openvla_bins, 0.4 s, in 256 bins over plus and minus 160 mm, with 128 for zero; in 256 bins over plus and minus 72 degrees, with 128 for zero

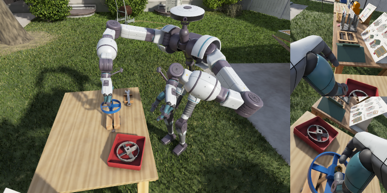R -236 41 1158, -2 80 59, 1 59 -80, 14, tips 24 34 133, 26 82 135, 9 54 92. L 58 90 909, -60 75 27, -37 -56 74, 34, tips 22 -21 153, 21 -95 154, 9 -54 93. Base. Camera 1786, 1 -81 -59

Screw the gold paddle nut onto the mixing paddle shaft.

129 128 127 128 89 99 29 128 128 128 128 128 128 128 128 128 128 128 128 128 128 128 73 128 128 128 128 128 128 128 128 128 128 128 128
